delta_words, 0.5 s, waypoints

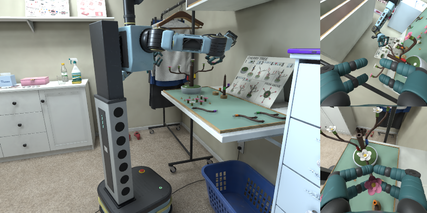R 338 120 1394, -35 71 61, 87 0 50, 0, tips 19 -7 108, 19 7 108, -19 12 109, -19 -12 110. L 15 72 1579, 87 -17 -47, -6 89 -45, 20, tips 19 18 109, 19 -18 109, -19 -18 109, -19 19 109. Base. Camera 1168, -1 29 96, 100 3 0

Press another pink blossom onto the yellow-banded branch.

R down 8 tipaway 0t500500500i500498499m500496498r500504498 L right 0 open 1i500499500m500500500r500500500 B500500500
